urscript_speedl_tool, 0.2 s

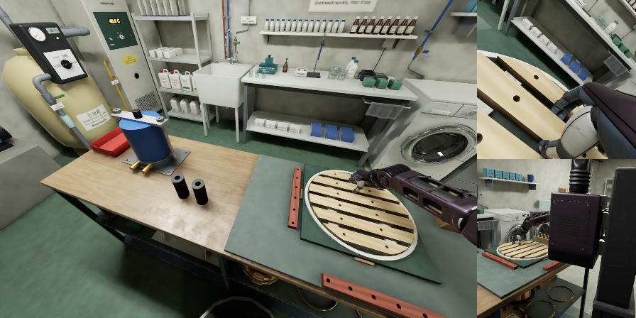R 473 531 403, -2 100 1, 33 0 95, 35, tips 13 15 104, 20 63 105, 6 63 105, -9 36 47, -18 35 42. Base. Head 6 43. Camera 581, 0 68 73, 100 0 0

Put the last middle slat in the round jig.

speedl(in_tool([-0.001, -0.003, -0.004, 0.00, 0.00, 0.00]), a=5)
rq_move(188)
set_thumb([-0.005, -0.058, 0.015])
set_index([0.004, 0.028, 0.006])
set_middle([0.001, 0.028, 0.010])
set_ring([0.000, 0.000, 0.000])
set_little([0.000, 0.000, 0.000])
set_base([0.000, 0.000, 0.00])
set_head([0.00, 0.00])
